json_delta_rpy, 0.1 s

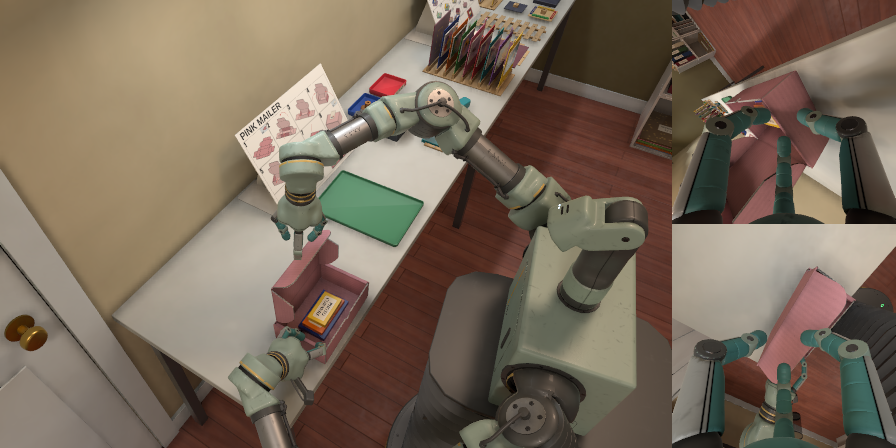R 557 -40 266, 9 -1 -100, -99 15 -9, 45, tips 0 -31 146, 26 15 146, -27 15 147. L 488 95 72, -10 -71 -70, 10 69 -72, 36, tips 0 26 147, 23 -13 147, -22 -13 147. Base. Camera 228 570 1105, 24 -62 -75, -93 -37 0

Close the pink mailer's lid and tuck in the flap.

{"right": {"position": {"x": 0.6, "y": 0.0, "z": -0.9}}, "left": {"grip": 0.26}}
